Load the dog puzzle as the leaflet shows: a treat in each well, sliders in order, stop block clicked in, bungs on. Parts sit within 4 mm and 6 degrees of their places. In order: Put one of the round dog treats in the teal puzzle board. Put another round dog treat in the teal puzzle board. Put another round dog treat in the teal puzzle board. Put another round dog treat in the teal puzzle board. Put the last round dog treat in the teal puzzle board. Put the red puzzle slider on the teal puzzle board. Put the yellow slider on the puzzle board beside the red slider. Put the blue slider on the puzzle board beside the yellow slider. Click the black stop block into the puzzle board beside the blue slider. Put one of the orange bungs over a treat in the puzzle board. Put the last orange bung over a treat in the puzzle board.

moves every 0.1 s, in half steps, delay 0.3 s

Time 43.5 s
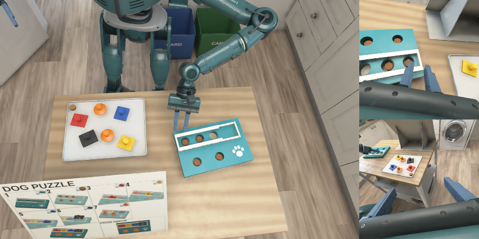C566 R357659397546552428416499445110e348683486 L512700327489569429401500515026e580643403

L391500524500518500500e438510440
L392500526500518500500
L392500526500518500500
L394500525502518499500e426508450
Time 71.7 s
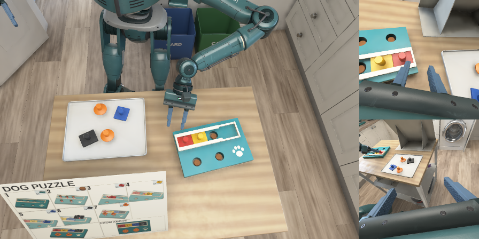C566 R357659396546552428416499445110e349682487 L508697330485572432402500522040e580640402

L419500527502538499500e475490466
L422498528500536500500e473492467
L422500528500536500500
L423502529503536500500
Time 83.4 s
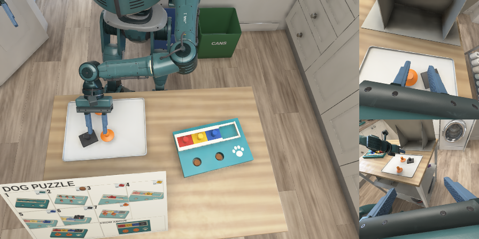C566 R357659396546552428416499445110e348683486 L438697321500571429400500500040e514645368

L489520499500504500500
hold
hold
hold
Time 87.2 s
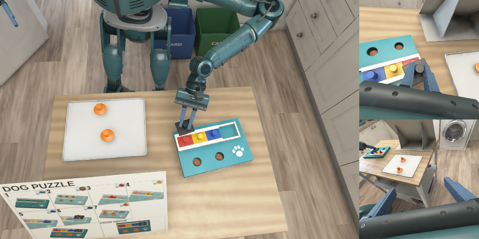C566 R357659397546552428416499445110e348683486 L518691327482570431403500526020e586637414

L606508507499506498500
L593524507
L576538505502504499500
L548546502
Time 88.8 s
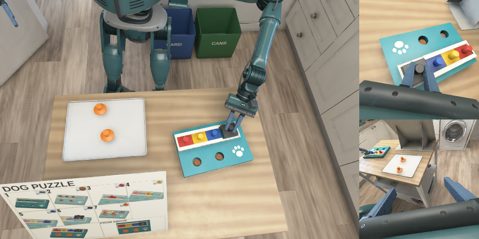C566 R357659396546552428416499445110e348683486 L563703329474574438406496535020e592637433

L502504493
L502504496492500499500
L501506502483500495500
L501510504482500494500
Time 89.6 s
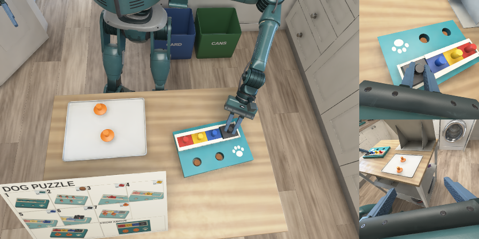C566 R357659397546552428416499445110e348683486 L563705329474573437406497535020e592638432

L500502500500500500500
hold
hold
L500502500500500500515
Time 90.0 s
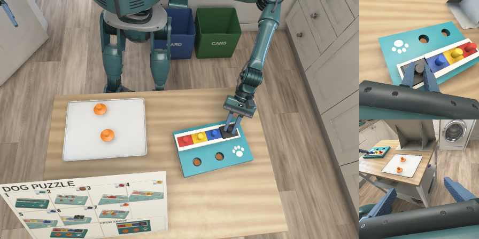C566 R357659396546552428416499445110e348683486 L563706329475570433406500535020e592638433

L500502500500500500512
L500500500
hold
L498494501
L494470499
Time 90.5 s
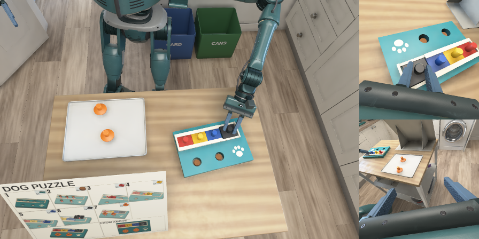C566 R357659396546552428416499445110e348683486 L563706329475570433406500535032e592638433

L484444503500502500500
L451444509500506500500
L416458514500510500500
L395478516500512500500
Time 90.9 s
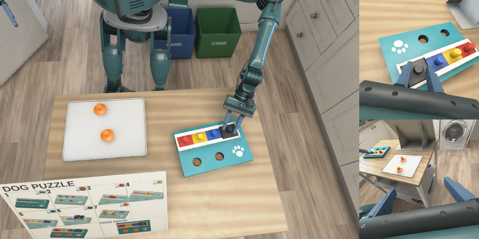C566 R357659396546552428416499445110e348683486 L562705329475570433406500535032e592637434

L390492517500512500508
L389500518500512500500
L389502518500512500500
L389502518501512502500
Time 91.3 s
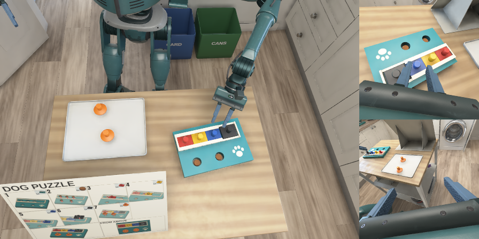C566 R357659397546552428416499445110e348683486 L547694332471570435409500541032e592637434

L389500518501512502500
L390500520502512499500e480502431
L388500521502512499500
L390498520500510500500
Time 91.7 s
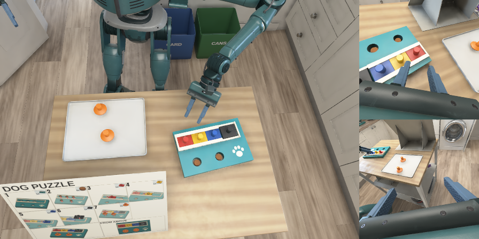C566 R357659397546552428416499445110e348683486 L523694336466570437413500548040e590638425

L390502520501512502500
L389502518500512500500
L389500518500512500500e439512416
L391498519500512500500
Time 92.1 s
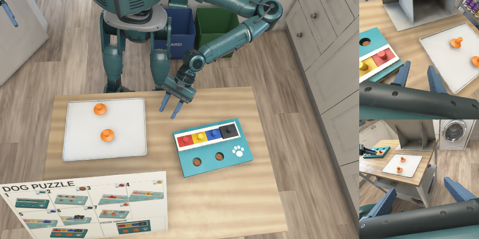C566 R357659396546552428416499445110e348683486 L499694340461571441417500555040e584640409

L391500519500512500500
L391502519500512500500e419518429
L391500519500512500500e416512435
L390500520500512500500e411514441
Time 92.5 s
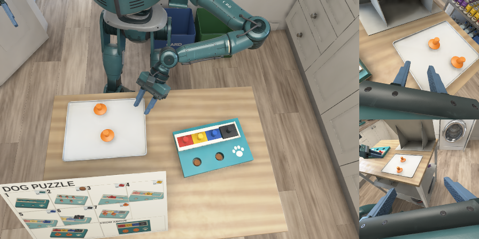C566 R357659396546552428416499445110e348682486 L475694345456571445422500563040e572643392

L394504519500510500500e407512449
L403514517501510502500
L419524514500508500500
L446532510500506500500
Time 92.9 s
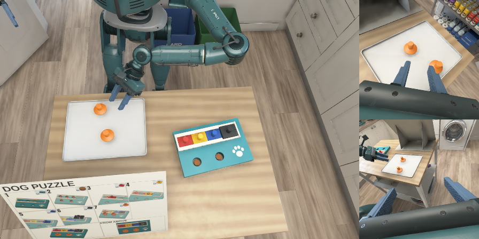C566 R357659397546552428416499445110e348683486 L451694349451571449428500569040e553647378

L472534507
L491522502
hold
hold
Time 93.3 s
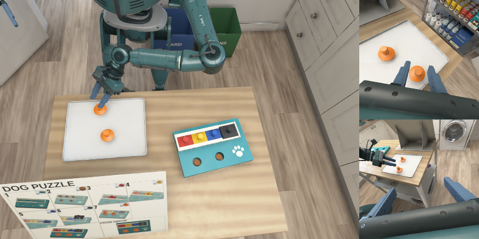C566 R357659396546552428416499445110e348683486 L435698352449571452432500573040e537651372

hold
hold
L502522499
L502544499e504520505
L503544500
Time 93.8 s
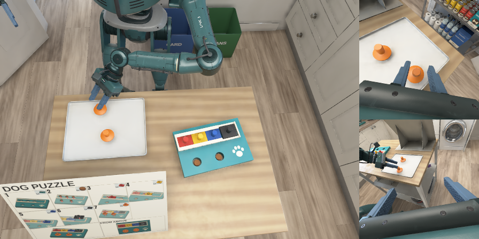C566 R357659397546552428416499445110e348683486 L433702352448571452432500574040e536653372

L500528500498500501460
L500516500
hold
hold
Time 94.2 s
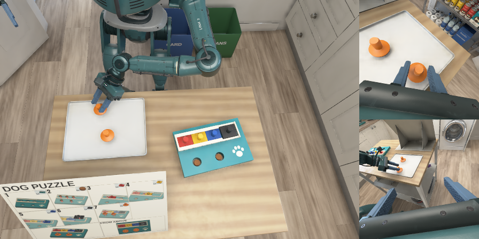C566 R357659396546552428416499445110e348683486 L433709352448571452432500574040e536657373

hold
hold
L500496500
L502468499
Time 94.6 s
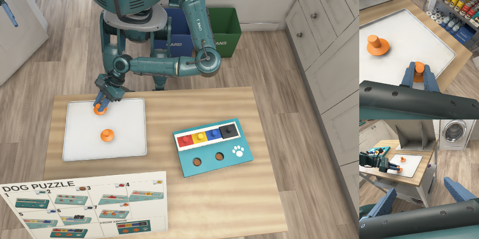C566 R357659397546552428416499445110e348683486 L433710352448570452432500574020e536658373

L511438494500498500500
L538428480500490500500e532448498
L568438463500482500500
L590460450500476500500
L601484444500472500500
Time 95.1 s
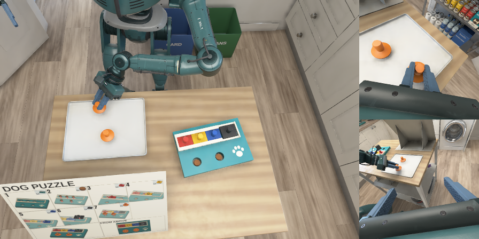C566 R357659396546552428416499445110e348683486 L434704352448570452432500573020e537655373

L601498444500472500500e565488532
L601500444500472500500e558486533
L603500442500470500500e553490534
L604500444500470500500e549492535
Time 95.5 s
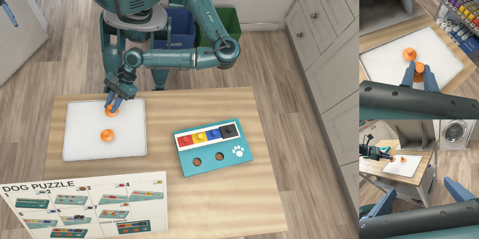C566 R357659397546552428416499445110e348683486 L452695342457570444421500561020e550648377

L604500444500472500500e543492534
L605498443500472500500e537492532
L605500443500470500500e535490531
L604500444500470500500
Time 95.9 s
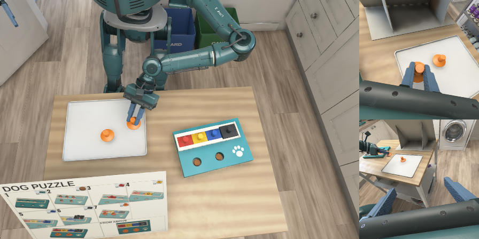C566 R357659397546552428416499445110e348683486 L474695330470570436410500543020e562646384

L604500444500472500500
L605500445500472500500
L604500447500472500500
L602502448499472498500
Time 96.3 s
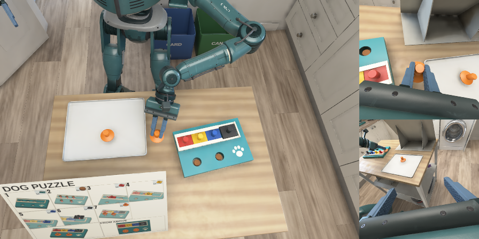C566 R357659397546552428416499445110e348683486 L493695319482571431403500525020e570644390

L595512451499474498500e503498503
L584522457500476500500e499500498
L554528471500484500500
L525532487500492500500
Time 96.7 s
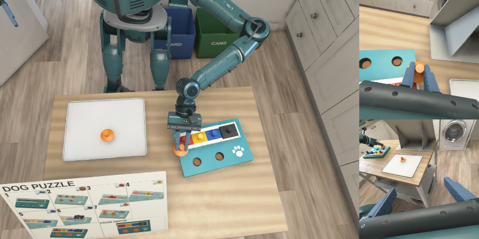C566 R357659397546552428416499445110e348683486 L518695305498571429400500502020e574644394

L509522495
hold
hold
hold
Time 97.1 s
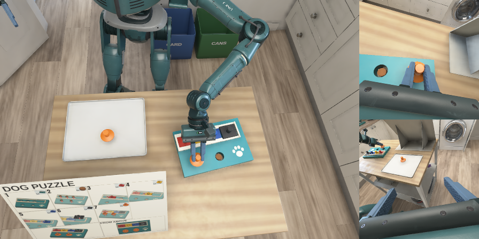C566 R357659396546552428416499445110e348683486 L531701299507571430401500489020e573645394

L502510499502500499500
L502518499
L500522500
L500520500
hold
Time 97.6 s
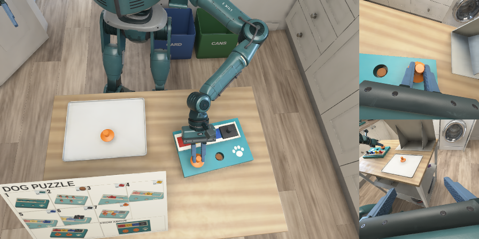C566 R357659397546552428416499445110e348683486 L532702298508571430401500489020e573646394

hold
hold
L500502500502500499514
L500500500502500499512
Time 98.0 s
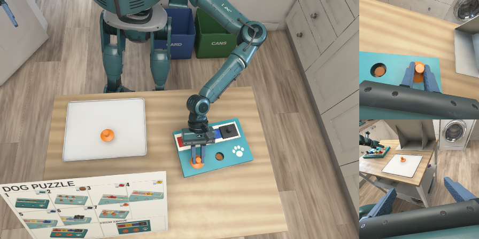C566 R357659397546552428416499445110e348683486 L532706298508571430401500489020e572647393

hold
L498494501
L496472501
L487448503498504501500
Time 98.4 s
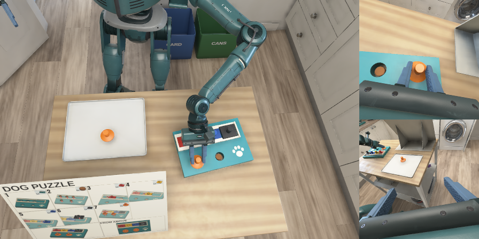C566 R357659396546552428416499445110e348683486 L532706298509571430401501489032e572647393

L458442511498510501500
L424456521500518500500e495478491
L405476526500524500500
L396492528500526500508
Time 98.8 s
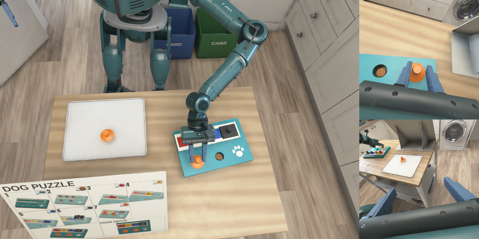C566 R357659396546552428416499445110e348683486 L531702298508571430401501489032e573645394

L395500529500526500500
L396500528500524500500
L396500531500526500500e469502471
L396500531498526501500e466502471
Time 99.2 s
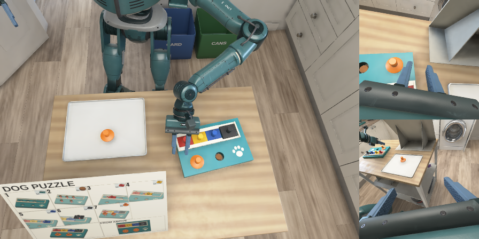C566 R357659397546552428416499445110e348683486 L512694304496571429400501506033e570643391

L394500532498526501500e463504471
L394502532500526500500e455504467
L396502531500526500500e453504468
L396500531500526500500e449508469
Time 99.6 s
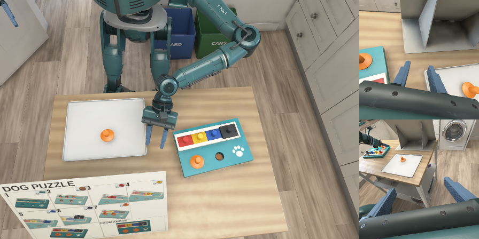C566 R357659396546552428416499445110e348683486 L492694310485571431403501522040e564644385

L397500529498524501500e448506470
L400504530498524501500e447508473
L409514528500522500500e447508476
L424524523501520502500
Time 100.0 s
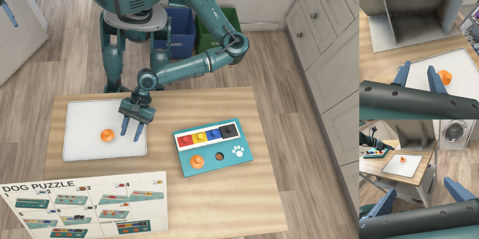C566 R357659396546552428416499445110e348682486 L467694317470570435410501543040e553645378

L450530515501514502500
L475532507500506500500
L493520504
L498508501
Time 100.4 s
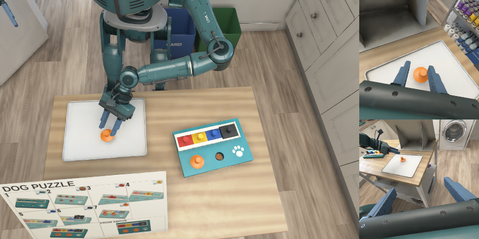C566 R357659397546552428416499445110e348683486 L449696323461570440417500555040e542647373

hold
hold
L500522500
L500542500
